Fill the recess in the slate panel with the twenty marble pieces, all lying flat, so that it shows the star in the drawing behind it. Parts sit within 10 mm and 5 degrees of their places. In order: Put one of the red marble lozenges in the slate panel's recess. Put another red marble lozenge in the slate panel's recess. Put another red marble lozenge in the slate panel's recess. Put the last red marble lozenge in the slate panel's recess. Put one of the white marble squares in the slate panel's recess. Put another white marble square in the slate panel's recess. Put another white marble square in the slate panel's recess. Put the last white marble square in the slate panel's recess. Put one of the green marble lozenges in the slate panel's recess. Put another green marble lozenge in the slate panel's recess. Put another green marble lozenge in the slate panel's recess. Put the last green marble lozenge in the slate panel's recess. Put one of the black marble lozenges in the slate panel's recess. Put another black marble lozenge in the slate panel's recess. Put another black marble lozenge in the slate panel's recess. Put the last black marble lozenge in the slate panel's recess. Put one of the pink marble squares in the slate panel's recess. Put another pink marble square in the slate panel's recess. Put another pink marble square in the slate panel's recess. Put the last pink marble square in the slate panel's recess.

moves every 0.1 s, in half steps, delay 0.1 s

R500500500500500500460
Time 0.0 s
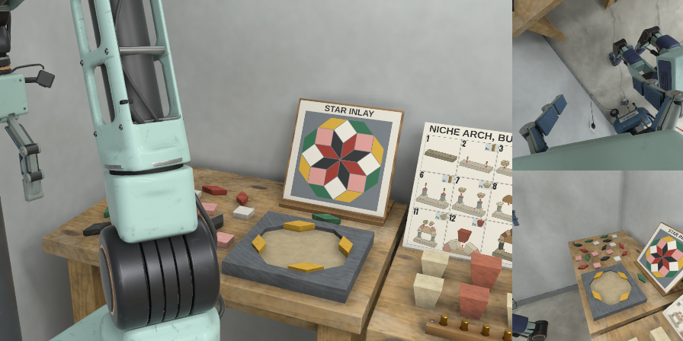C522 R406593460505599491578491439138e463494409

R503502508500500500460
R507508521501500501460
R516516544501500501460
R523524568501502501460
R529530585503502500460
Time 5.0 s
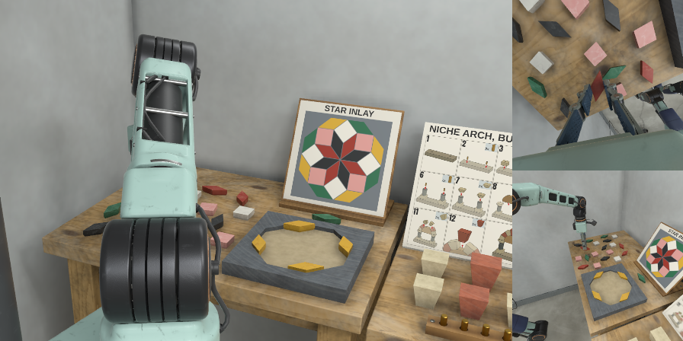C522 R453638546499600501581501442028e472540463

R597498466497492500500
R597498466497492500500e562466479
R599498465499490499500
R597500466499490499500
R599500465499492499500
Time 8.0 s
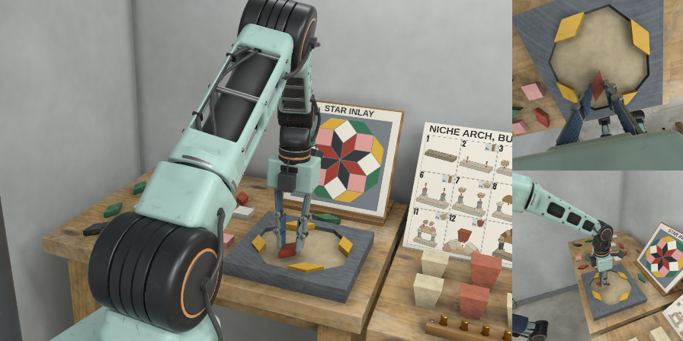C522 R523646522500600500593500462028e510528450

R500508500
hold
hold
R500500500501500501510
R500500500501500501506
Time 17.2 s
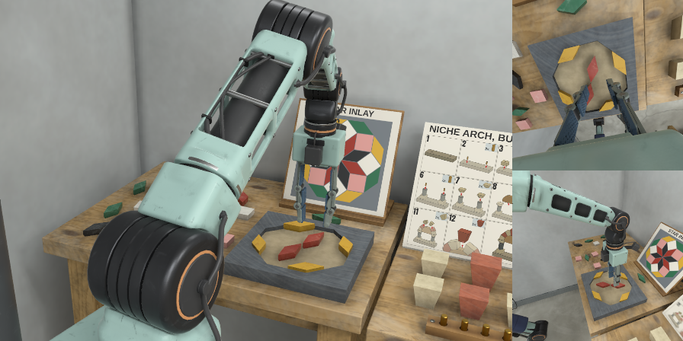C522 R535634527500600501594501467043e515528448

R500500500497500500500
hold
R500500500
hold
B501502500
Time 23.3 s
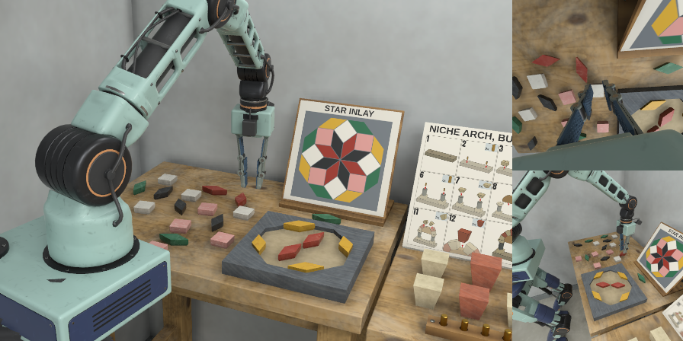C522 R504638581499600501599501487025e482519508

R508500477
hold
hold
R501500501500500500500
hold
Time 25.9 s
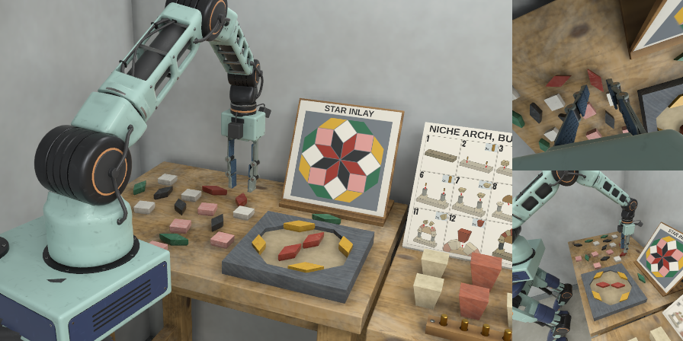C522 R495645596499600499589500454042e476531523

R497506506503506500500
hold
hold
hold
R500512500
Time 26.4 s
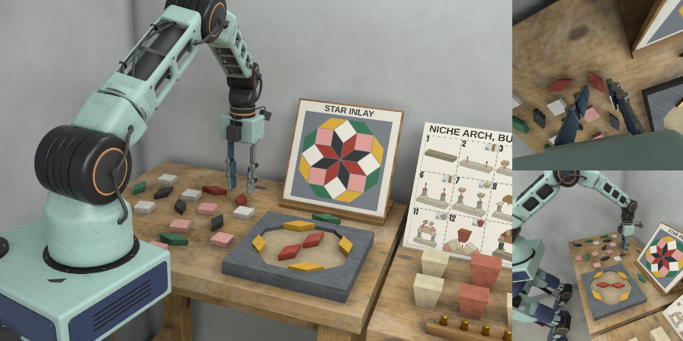C522 R495646597499600500588501452042e475531523

R501524499
R501526499
R500522500
R500514500
R500510500500500500483
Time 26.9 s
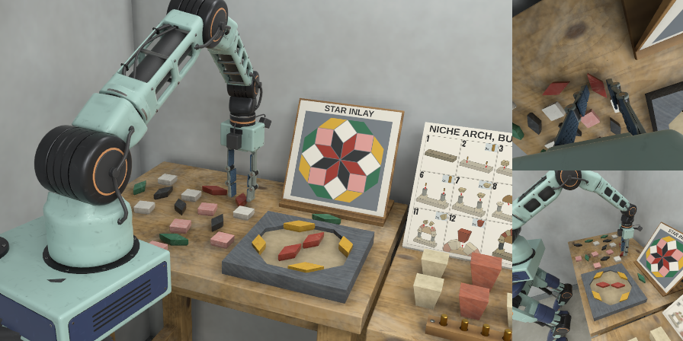C522 R495652597499600500588501452043e476534525

hold
R500504500
hold
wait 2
R500502500500500500496
hold
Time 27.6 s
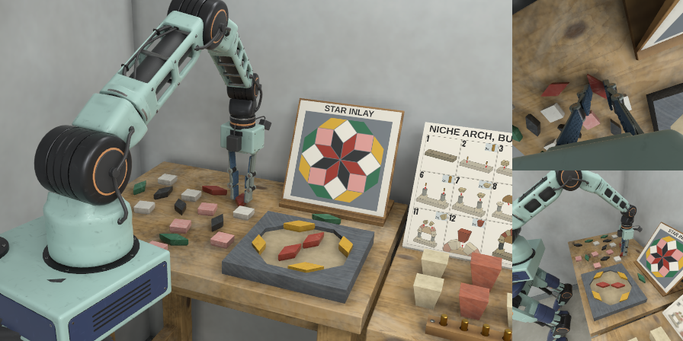C522 R495653597499600500588501452028e476534525

hold
R500492500
R500478497
R506458489500494500500
R512446476500488500500
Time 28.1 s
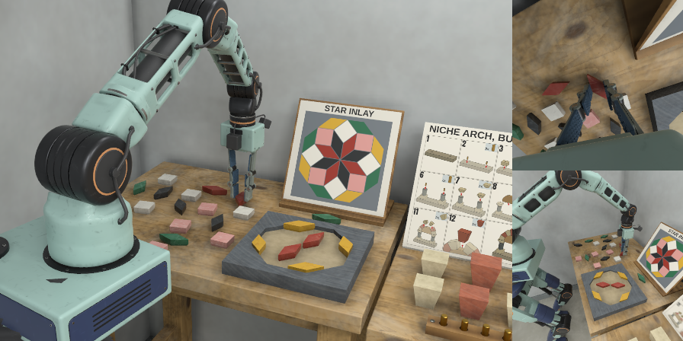C522 R495649596499600500588501453028e476531523

R522446452500478500500
R533454429500470500500
R540470413499466501500
R540490410497466500500
R543500410497466500500
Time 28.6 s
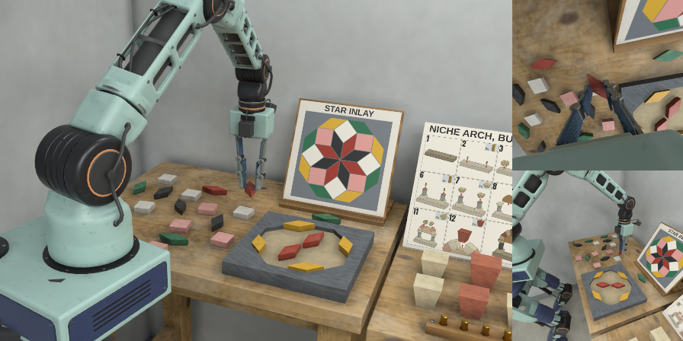C522 R503638579500600501597501476028e480517508

R541500409499464501500
R544500406499464501500
R541502409500466500500
R541506409499466499500
R541508412497464500500e525488446
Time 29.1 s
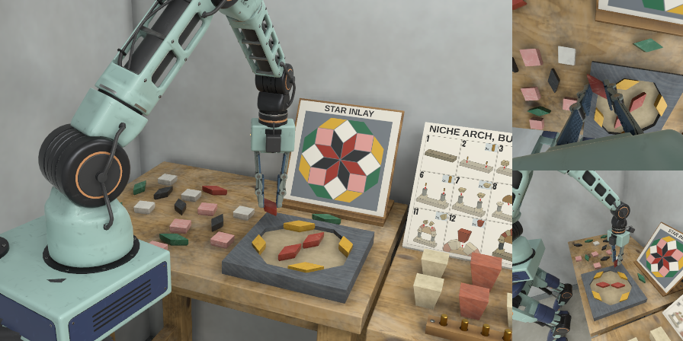C522 R515638554500600501600500509028e486510491

R536510423497464500500e526494450
R528512440499468501500e519498460
R518510459500476500500
R511506474500484500500
R506502489499492499500
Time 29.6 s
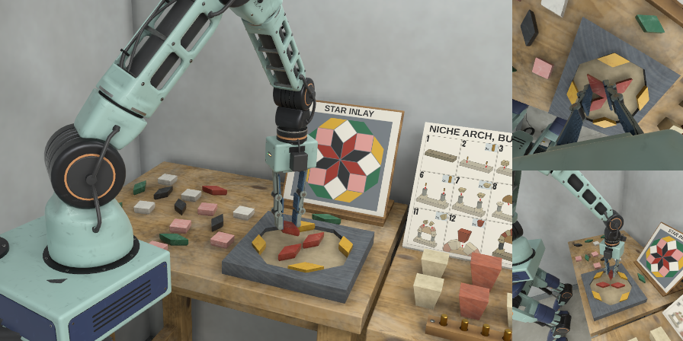C522 R523641537499600501593500537028e491509482

hold
hold
hold
hold
R500504500
R500508500
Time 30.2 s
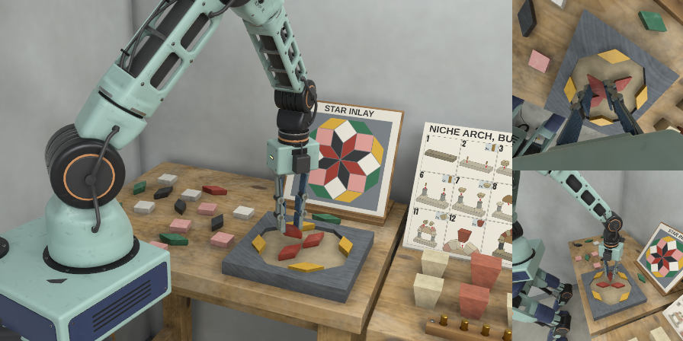C522 R523641536500600500592500539028e491510482

R499512501
R499512501501500501500
R500510500
R500510500
R500510500
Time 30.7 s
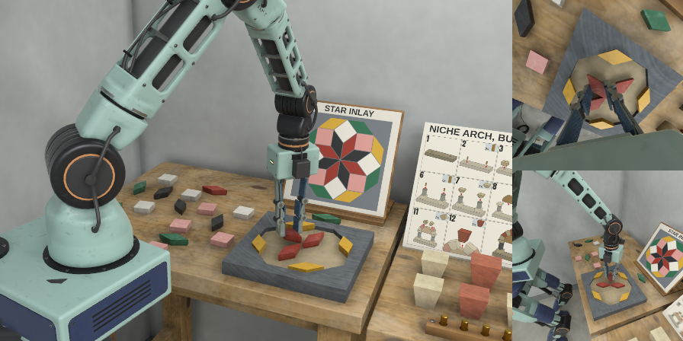C522 R523644536499600501592500539028e492511483

R500510500
R500510500
R500510500
hold
hold
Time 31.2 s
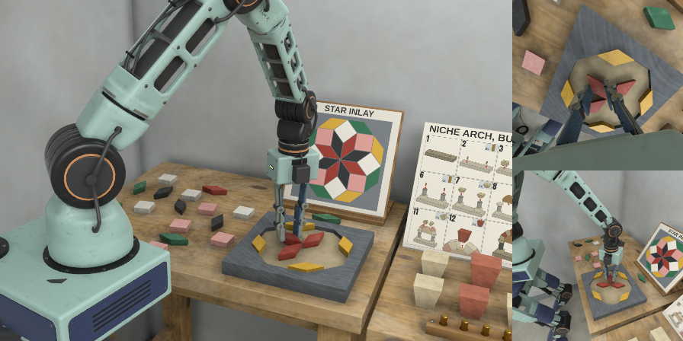C522 R523647536499600500592500539028e493512484

hold
R500500500500500500510
R500500500500500500507
hold
hold
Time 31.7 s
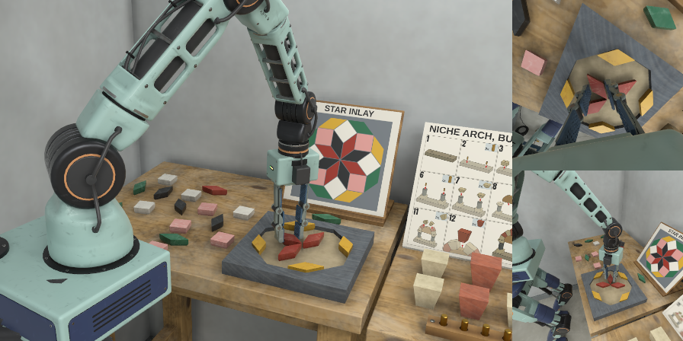C522 R523647536499600501592500539035e493512484

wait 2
R499486501
R496472507
R483462528500496500500
R467458554500492500508
R454468575499488499500
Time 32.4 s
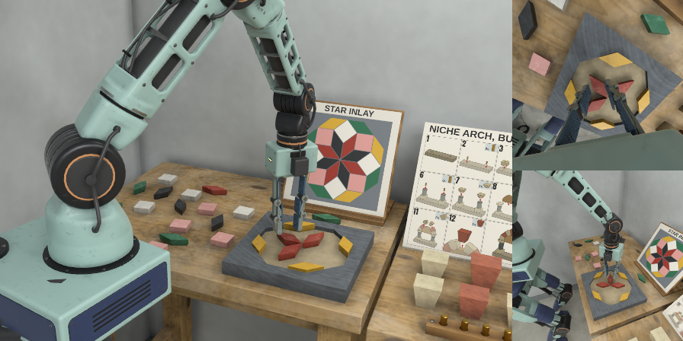C522 R520641541500600501591500541035e489509484

R446482587500486500500
R444494594500486500500
R444500594500486500500
R442500594500486500500
R443500593501486501500
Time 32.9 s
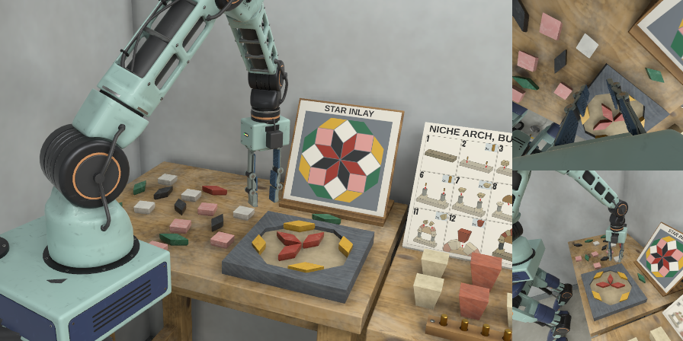C522 R505637565500600500585500553043e486515499

R444500594501486501500
R446502593500486500500
R443504593501484499500
R443508593503484500500
R447516588503486500500
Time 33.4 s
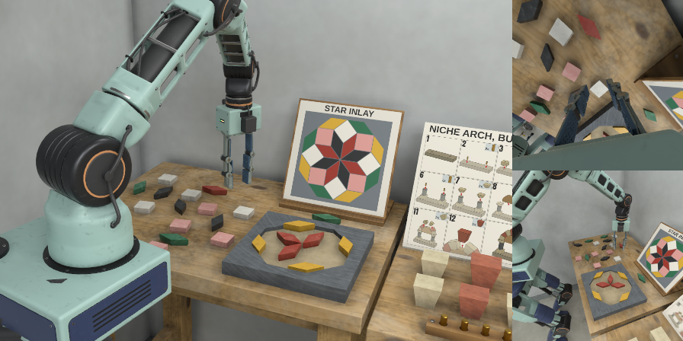C522 R490638591499600499577501564043e481526516

R449524584501486499500
R456530574501486499500
R465530558501486501500
R478524537501490501500
R486516523503494500500
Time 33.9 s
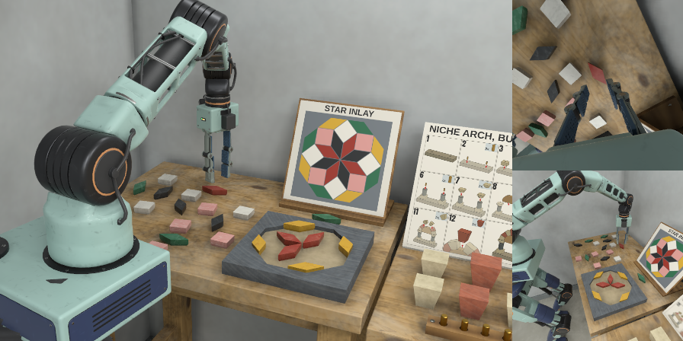C522 R478645610499600499568502574043e475541530

R494506511
hold
R500500500
hold
R500502500
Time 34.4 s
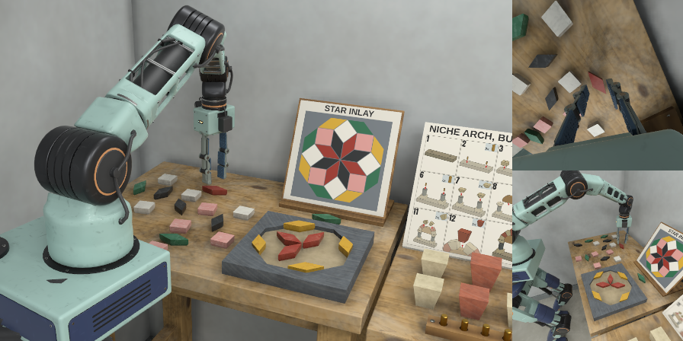C522 R476646612499600500566500575043e474542531

R500512500
R499522499
R499526499
R500522500
R501516501
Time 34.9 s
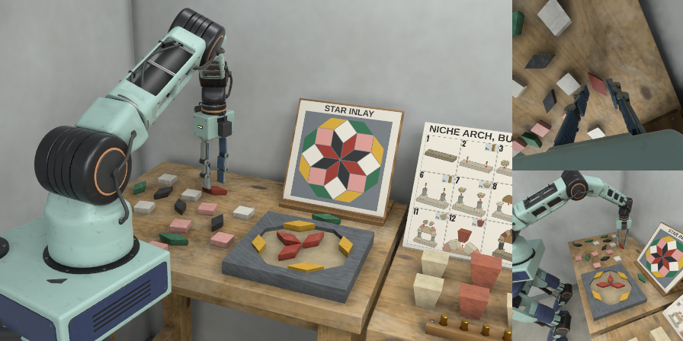C522 R476651612499600500566500575043e474545532

R500510500500500500482
hold
R500504500
hold
hold
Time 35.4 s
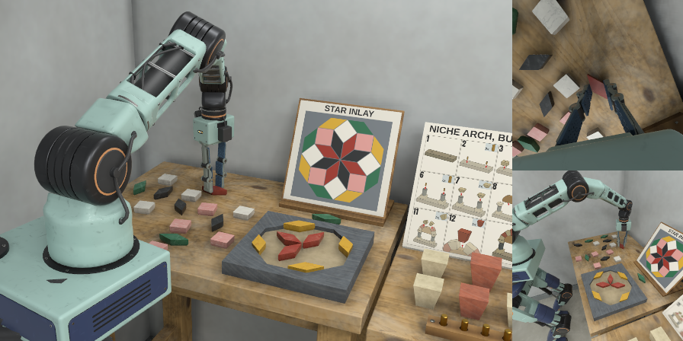C522 R476653612499600500566500575028e474546532

hold
R500502500500500500496
hold
hold
R500490500
R503478497
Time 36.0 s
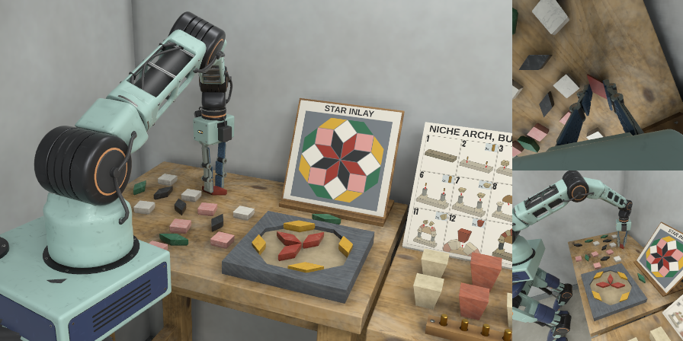C522 R476652612499600500566500575028e474545532

R508456489500502500500
R517442474500504500500e517454469
R532444450500506500500
R550456429500510500500
R557474416499512501500
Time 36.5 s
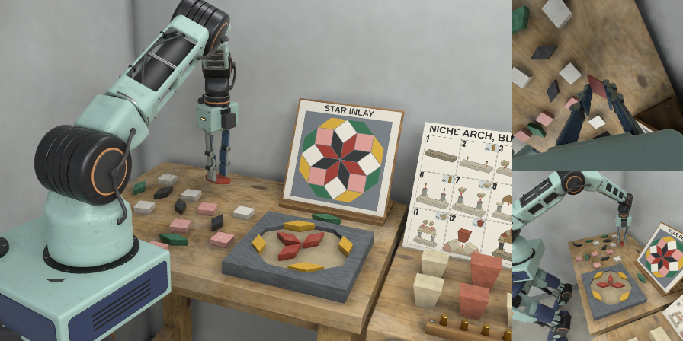C522 R482640604500600501569499572028e479531521

R558490412499512501500
R561500409497512500500
R560500410497512500500
R560500413497512500500
R561500412499512501500
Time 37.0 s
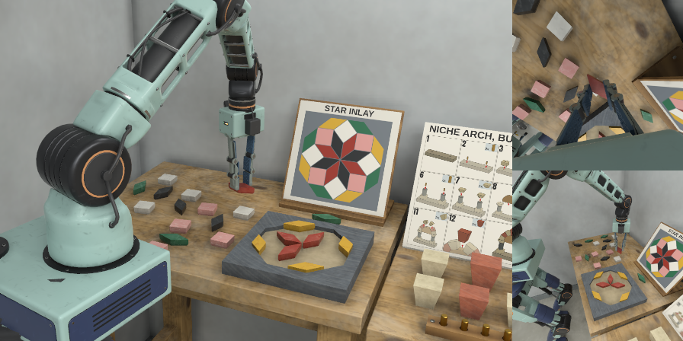C522 R498638580500600501577500563028e486519505

R560500410499512501500
R558500412499510499500
R563500410499512499500
R563500410499512501500
R561500409499512501500
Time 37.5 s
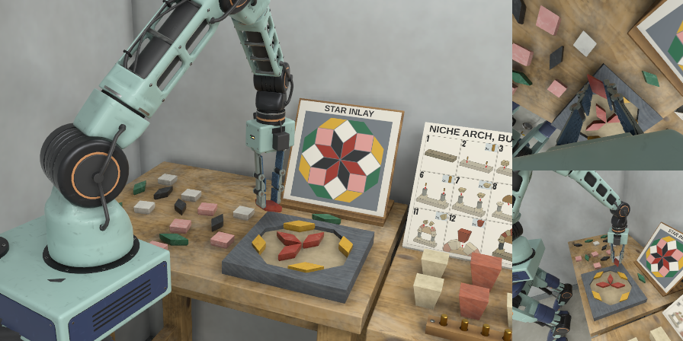C522 R515638555500600501584500554028e490512489

R560502410500512500500e516488446
R557506413499512499500e518494450
R557508416499512499500e515496456
R550510429499512499500
R540510439499510501500
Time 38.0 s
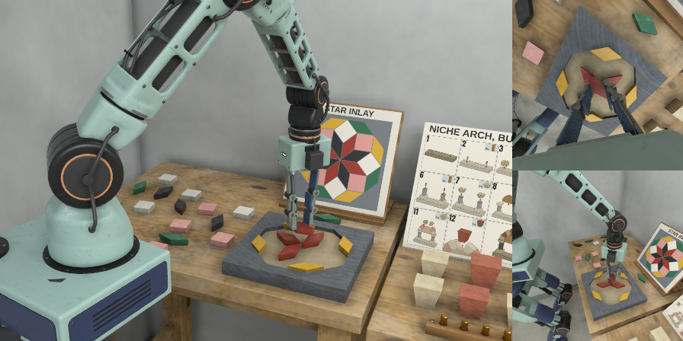C522 R532639531500600501590500544028e494510476

R528508457499508501500
R518506476499506499500
R508504489
hold
R500498500
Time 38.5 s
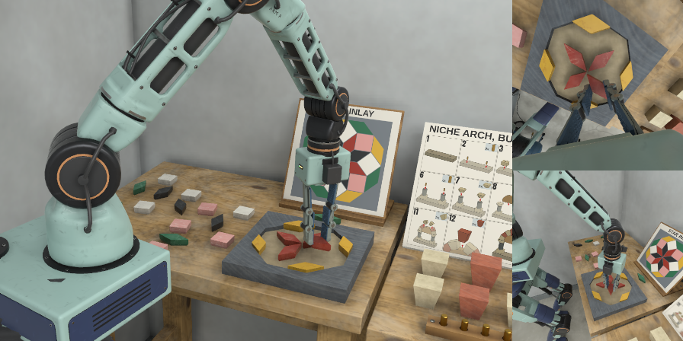C522 R537641523500600500592500539028e496510474

hold
hold
hold
R500502500
R500508500
R500510500501500501500
